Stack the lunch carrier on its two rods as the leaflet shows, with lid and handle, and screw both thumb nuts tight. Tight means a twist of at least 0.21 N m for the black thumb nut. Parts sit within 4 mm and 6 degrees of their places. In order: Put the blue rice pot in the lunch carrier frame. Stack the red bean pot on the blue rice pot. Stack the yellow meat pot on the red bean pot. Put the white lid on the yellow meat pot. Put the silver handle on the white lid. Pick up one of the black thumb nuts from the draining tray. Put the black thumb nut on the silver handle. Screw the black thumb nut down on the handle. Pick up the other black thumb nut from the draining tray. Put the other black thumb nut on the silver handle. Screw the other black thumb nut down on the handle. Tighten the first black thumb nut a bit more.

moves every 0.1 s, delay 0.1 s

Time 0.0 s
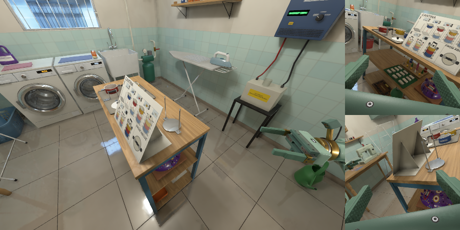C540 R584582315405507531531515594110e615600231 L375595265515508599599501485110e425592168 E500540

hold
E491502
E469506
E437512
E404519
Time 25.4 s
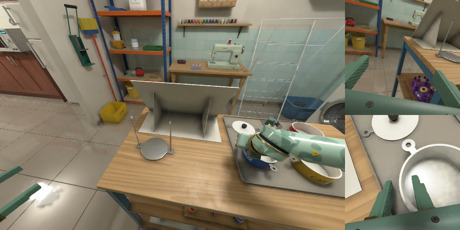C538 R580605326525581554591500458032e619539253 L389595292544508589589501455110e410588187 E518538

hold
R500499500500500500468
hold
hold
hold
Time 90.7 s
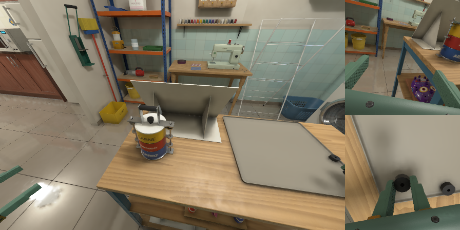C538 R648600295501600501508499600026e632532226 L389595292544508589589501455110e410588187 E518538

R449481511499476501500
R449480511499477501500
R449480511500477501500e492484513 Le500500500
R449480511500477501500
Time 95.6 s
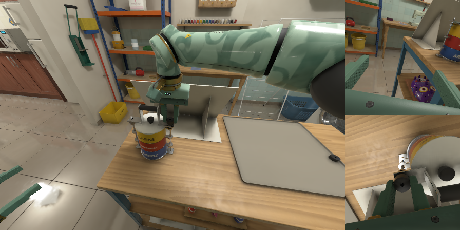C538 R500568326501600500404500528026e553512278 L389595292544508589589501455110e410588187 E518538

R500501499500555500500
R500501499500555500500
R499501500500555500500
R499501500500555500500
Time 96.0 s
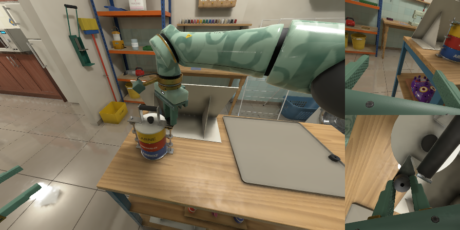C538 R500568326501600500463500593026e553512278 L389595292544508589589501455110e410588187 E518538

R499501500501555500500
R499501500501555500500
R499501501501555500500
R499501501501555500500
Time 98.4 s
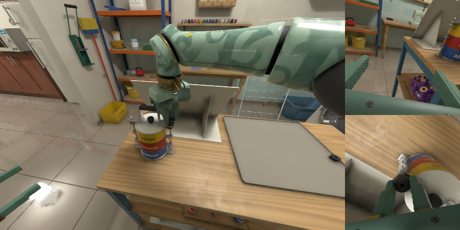C538 R500567326500600500419500442025e553511278 L389595292544508589589501455110e410588187 E518538

R501500499500500500510
R501500499500500500507
hold
hold
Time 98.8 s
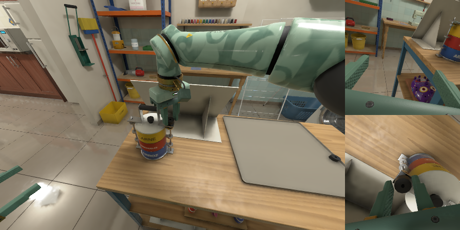C538 R500568326500600500418500442032e553511278 L389595292544508589589501455110e410588187 E518538

R499499500500487500500
R499499500500466500500
R500500499500451500500
R500500499500446500500
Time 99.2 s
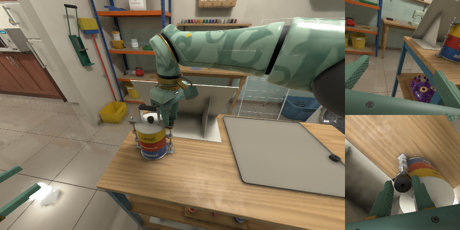C538 R500568326500600500442500419032e553511278 L389595292544508589589501455110e410588187 E518538

R500499500500445500500
R500499500500445500500
R500500499500445500500
R500500499500445500500
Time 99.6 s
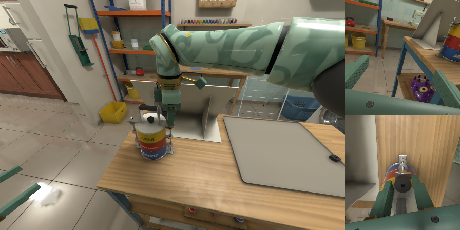C538 R500568326500600500530500405032e553511278 L389595292544508589589501455110e410588187 E518538

R500499500500445500500
R500499500500445500500
R500499499500446500500
R500500499500446500500
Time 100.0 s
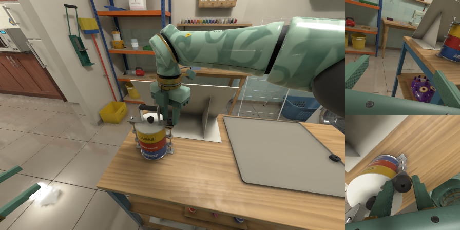C538 R500567326500600500586499448032e553511278 L389595292544508589589501455110e410588187 E518538

R500500500500445500500
R500500500500445500500
R501499500500446500500
R501499500500445500500
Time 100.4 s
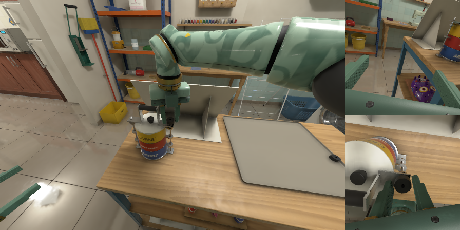C538 R500568326501600500596499527032e553511278 L389595292544508589589501455110e410588187 E518538

R500499499500445500500
R500499499500446500500
R500499500499446500500
R500500500499445500500
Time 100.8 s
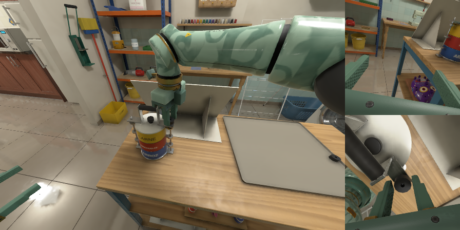C538 R500567326501600500536500593032e553511278 L389595292544508589589501455110e410588187 E518538

R500500500500445500500
R500499499500445501500
R500499499499445500500
R500500500499445500500
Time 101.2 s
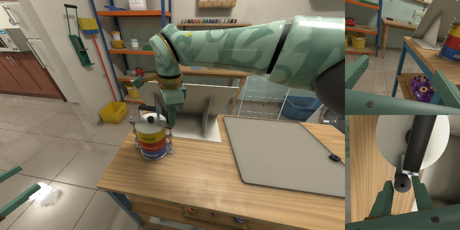C538 R500567326500600500465500594032e553511278 L389595292544508589589501455110e410588187 E518538

R500500500500446500500
R500499500500446500500
R500499499500445500500
R500499499500445500500
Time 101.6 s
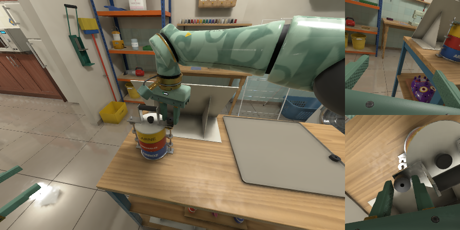C538 R500567326501600500408500539032e553511278 L389595292544508589589501455110e410588187 E518538

R500500500500458500500
R500499500500480500500
hold
hold
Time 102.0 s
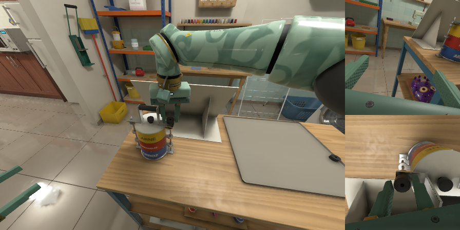C538 R500567326500600500400500491032e553511277 L389595292544508589589501455110e410588187 E518538

R501500500500500500500
hold
hold
R500499499500500500468
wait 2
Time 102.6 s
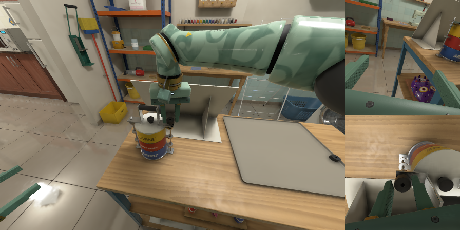C538 R500567326500600500400500490027e553511277 L389595292544508589589501455110e410588187 E518538

hold
R500500500500512500500
R500500500500534500500
R500500500500550500500
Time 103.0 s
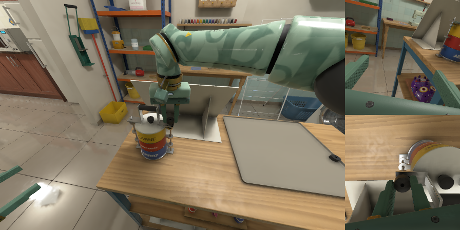C538 R500567326501600500400501504026e553511278 L389595292544508589589501455110e410588187 E518538

R500500500500554500500
R500500500500554500500
R500500500500555500500
R500500500501555500500
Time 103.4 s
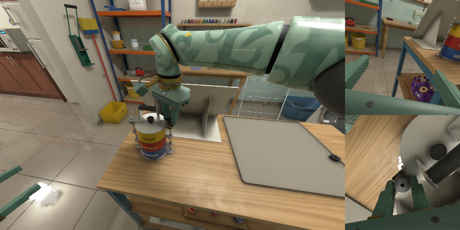C538 R500567326500600500434501575026e553511278 L389595292544508589589501455110e410588187 E518538

R500500500501555500500
R500500500500555500500
R500500500500555500500
R500500500501554500500
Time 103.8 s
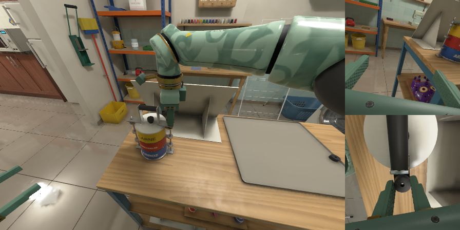C538 R500567326500600500511500599026e553511278 L389595292544508589589501455110e410588187 E518538

R500500500501554500500
R500500500500555500500
R500500500500555499500
R500500500501555499500
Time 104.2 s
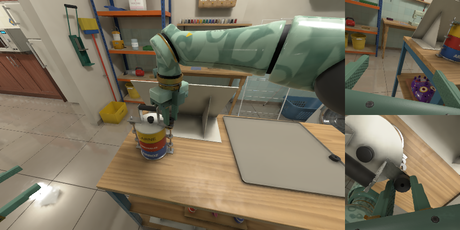C538 R500567326500600499586500551026e553511278 L389595292544508589589501455110e410588187 E518538

R500500500501555499500
R500500500501555499500
R500500500501554499500
R500500500500554499500e500503501
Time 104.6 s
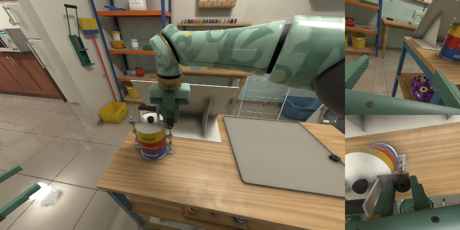C538 R500567326500600500598500482026e553511278 L389595292544508589589501455110e410588187 E518538

R500500500500555499500
R500500500500555500500
R500500500500555500500
R500500500500555499500
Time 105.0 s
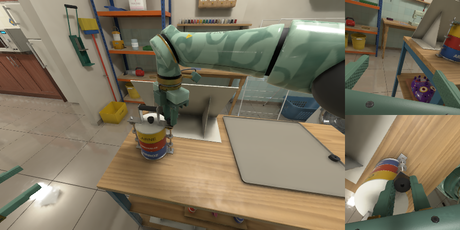C538 R500568326500600500545500411026e553512278 L389595292544508589589501455110e410588187 E518538

R500500500500555499500
R500500500500555500500
R500500500500554500500
R500500500500554500500
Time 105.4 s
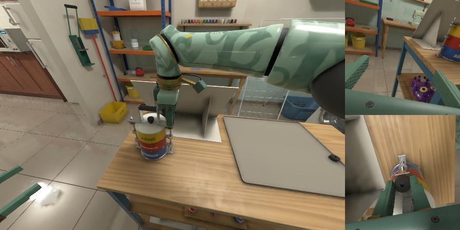C538 R500568326500600500475500403026e553512278 L389595292544508589589501455110e410588187 E518538

R500500500500555500500
R500500500500543500500
R500500500501521500500
hold
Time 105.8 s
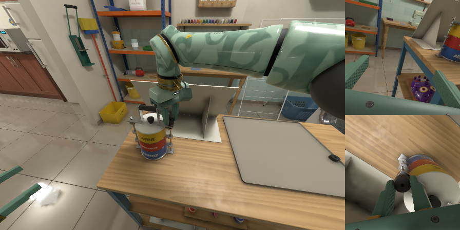C538 R500568326500600499419500441026e553512278 L389595292544508589589501455110e410588187 E518538

hold
hold
R500500500500500499510
R500500500500500499506
hold
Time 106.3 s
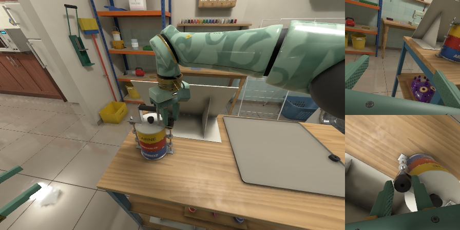C538 R500568326501600499418500442033e553512278 L389595292544508589589501455110e410588187 E518538

hold
R500499499500487500500
R500499499500465500500
R500500499500451500500
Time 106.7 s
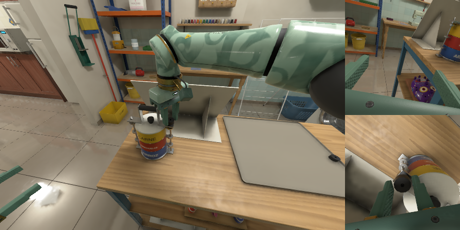C538 R500568326501600499428500431032e553512278 L389595292544508589589501455110e410588187 E518538

R500500500500446501500
R500500500500445501500
R501499500500445500500
R501499499500446500500
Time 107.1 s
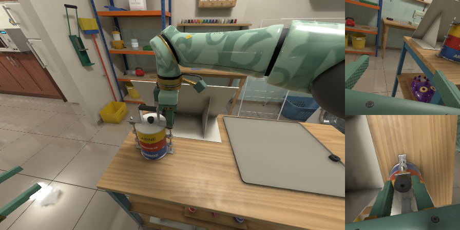C538 R500568326500600500511500401032e553512278 L389595292544508589589501455110e410588187 E518538

R500499499500446500500
R500500500500445500500
R500500500500445500500
R500500500500445500500
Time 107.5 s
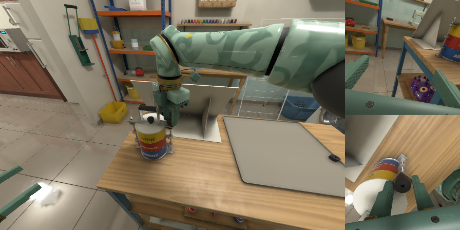C538 R500568326500600500580500440032e553512278 L389595292544508589589501455110e410588187 E518538

R500499500500445500500
R500499499500446500500
R500499499500446500500
R500500500500445500500
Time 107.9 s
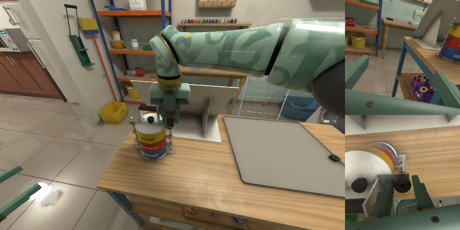C538 R500568326501600500600499507032e553512278 L389595292544508589589501455110e410588187 E518538

R500500500500445500500
R500500499500445500500
R500499499500445500500
R500499500499446500500
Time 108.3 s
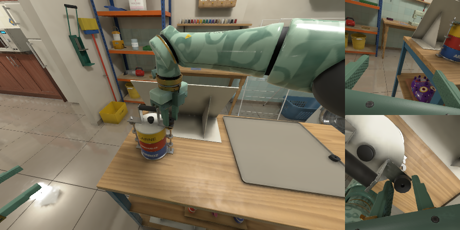C538 R500568326501600500554499584032e553511278 L389595292544508589589501455110e410588187 E518538

R500499500499446500500
R500500500500445500500
R500500499500445501500
R500500499499445500500
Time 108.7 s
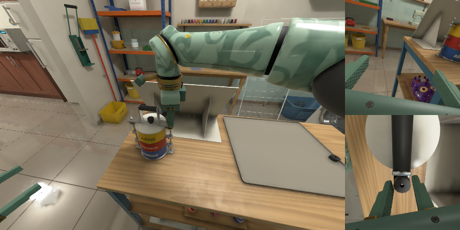C538 R500568326500600500475500597032e553511278 L389595292544508589589501455110e410588187 E518538

R500499500500446500500
R500499500500446500500
R500499500500445500500
R500500500499445500500
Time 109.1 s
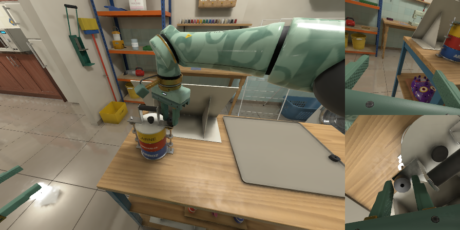C538 R500568326500600500412500548032e553511278 L389595292544508589589501455110e410588187 E518538

R500500499499445500500
R500500499500458500500
R500499499500479500500
R500499500
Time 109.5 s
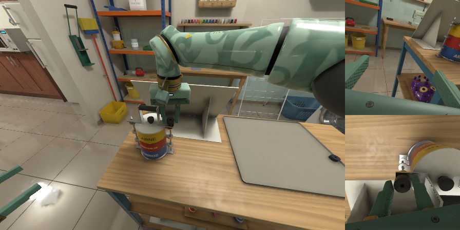C538 R500568326500600500400500492032e553511278 L389595292544508589589501455110e410588187 E518538

hold
hold
R500500499500501500468
hold
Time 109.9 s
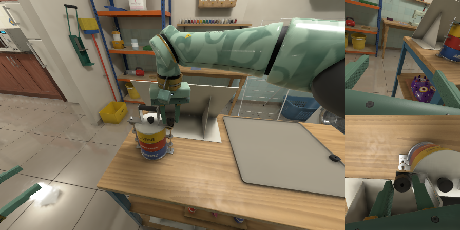C538 R500568326500600500401500490032e553512278 L389595292544508589589501455110e410588187 E518538

hold
hold
R500500499500512500500
R500500499500534500500
R500500499500549500500
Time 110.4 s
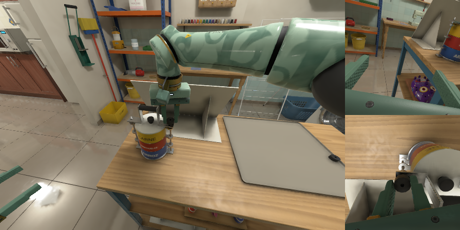C538 R500568326501600500400500497027e553511278 L389595292544508589589501455110e410588187 E518538

R500500499501554500500
R500500499501555500500
R500500500500555500500
R500500500500554500500
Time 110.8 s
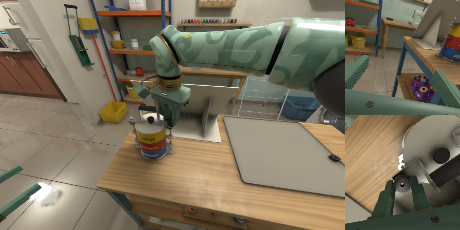C538 R500568326500600500434500575027e553511278 L389595292544508589589501455110e410588187 E518538

R499500500500554500500
R499500500501555500500
R499500500501555500500
R500500500501555500500
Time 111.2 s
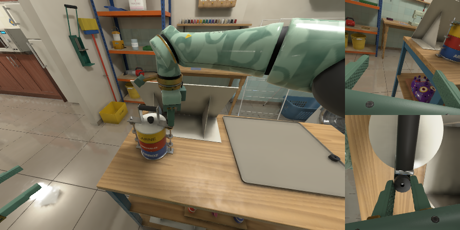C538 R500568326500600500510500599027e553511278 L389595292544508589589501455110e410588187 E518538

R500500500501555500500
R500500500501555499500
R499500500501555499500
R499500500501555499500
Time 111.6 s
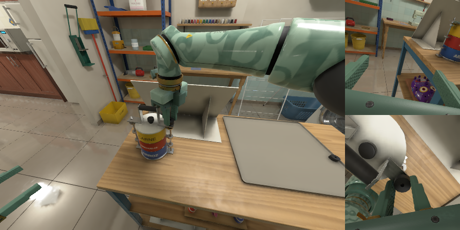C538 R500568326500600499573500568027e553511278 L389595292544508589589501455110e410588187 E518538

R500500500501555499500
R500500500501554499500
R500500501500554499500
R500500501500555499500
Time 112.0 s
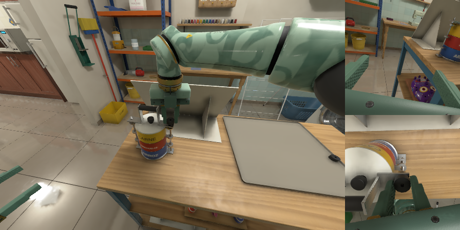C538 R500568326500600500600500493027e553511278 L389595292544508589589501455110e410588187 E518538

R500500500500555499500
R500500500500555499500e502503500
R500500500500555499500
R500500500500555499500
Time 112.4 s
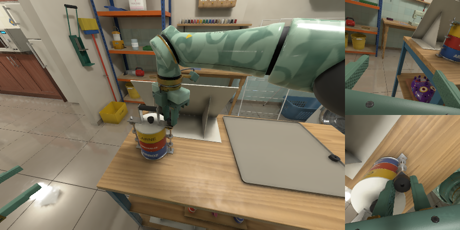C538 R500568326500600500554500416027e554512278 L389595292544508589589501455110e410588187 E518538

R500500500500555499500
R500500500500555500500
R500500500500555500500
R500500500500555500500
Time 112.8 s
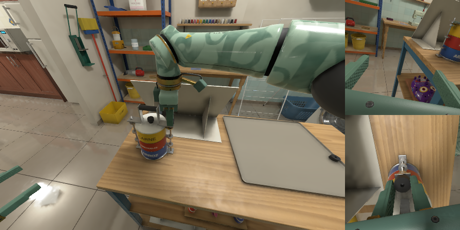C538 R500568326500600500475500403027e553512278 L389595292544508589589501455110e410588187 E518538

R500500500500554500500
R500500500500542500500
R500500499500521500500
hold
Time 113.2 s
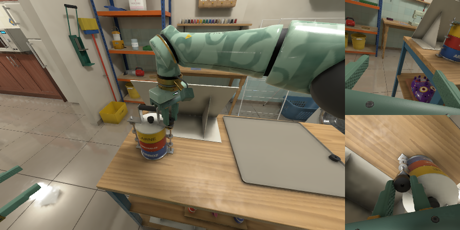C538 R500568326500600500420500441027e553512278 L389595292544508589589501455110e410588187 E518538

hold
R500500499500500500510
R500500499500500500506
hold
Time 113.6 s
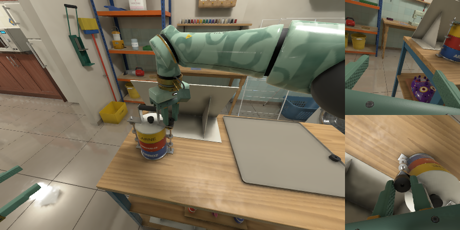C538 R500568326500600500418500442037e553512278 L389595292544508589589501455110e410588187 E518538

hold
R500500500500496500500
R500500500500477500500
R500499500500456500500
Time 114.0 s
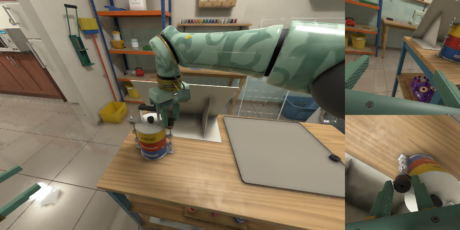C538 R500568326500600500423500437033e553512278 L389595292544508589589501455110e410588187 E518538

R501499500500447500500
R500499500500446500500
R500500499500445500500
R500500499500445500500
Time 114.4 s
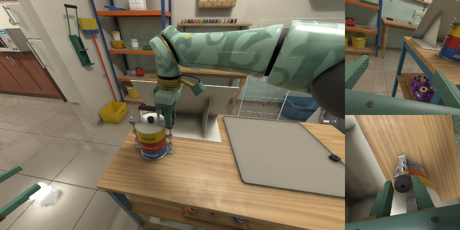C538 R500568326500600500479500402033e553512278 L389595292544508589589501455110e410588187 E518538

R500499500500445500500
R500499500500446500500
R500500499500445500500
R500500499500445500500
